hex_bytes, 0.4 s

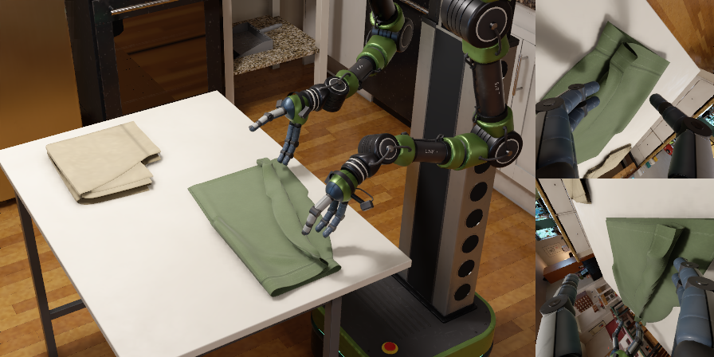R 1 1188 1930, -60 56 -57, 53 81 23, 126, tips 0 -75 146, 12 74 147, -12 74 146. L 107 1205 1582, -50 82 -28, -48 -53 -70, 70, tips 0 44 146, 12 -43 146, -12 -43 147. Base. Camera 1287, 0 56 83, 100 0 0

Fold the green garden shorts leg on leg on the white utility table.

75474A8EA73372063C0008008008008008008008008008007367C98189E186C7F0727800800800800800800800800800800800800
